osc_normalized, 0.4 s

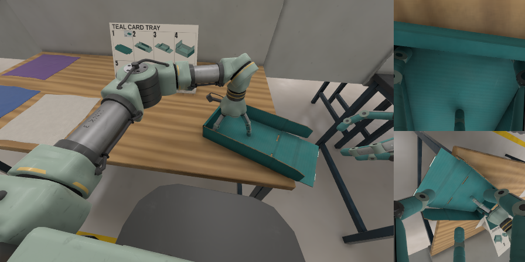R 399 -326 959, 15 56 -82, 21 79 58, 79, tips 0 -48 147, 41 24 147, -41 24 147. L 545 -35 814, 0 0 -100, 96 27 0, 142, tips 0 82 147, 71 -41 147, -72 -41 146. Base. Head 10 48. Camera 101 11 1274, 65 12 -75, 18 -98 0

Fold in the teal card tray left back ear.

[-0.131, 0.238, -0.030, 0.023, 0.004, -0.029, -0.12, 0.000, 0.000, 0.000, 0.000, 0.000, 0.000, 0.000, 0.000, 0.000, 0.000, 0.000, 0.000, 0.000, 0.000, 0.000, -0.87, 0.000, 0.000, 0.000, 0.000, 0.000, 0.000, 0.013, 0.002, 0.001, 0.000, 0.000, 0.000, 0.000, 0.000]
